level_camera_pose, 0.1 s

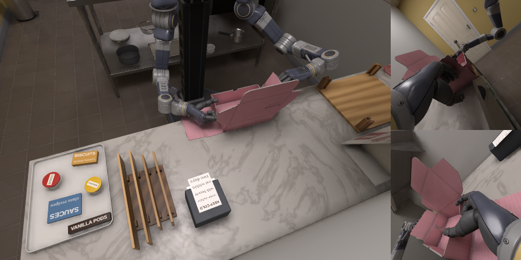R 118 670 554, 95 -3 31, 31 0 -95, 49, tips 19 3 125, 17 90 126, 6 44 73, -10 41 65, -21 39 58. L 399 677 685, -48 85 -23, 82 52 22, 43, tips 15 -18 125, 21 -76 125, 4 -76 125, -13 -77 122, -28 -79 109. Base. Camera 1567, 2 83 55, 100 -3 0
R529668388595497531531500405049t500500500i500500500m500500500r500500500l500500500 L600669421452585477582552522043t500500500i500500500m500500500r500500500l500500500 B500500500

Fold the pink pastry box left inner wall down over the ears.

R530668388595497531531500405052t496499500i498501500 L595667420452585478582553523044m499500501
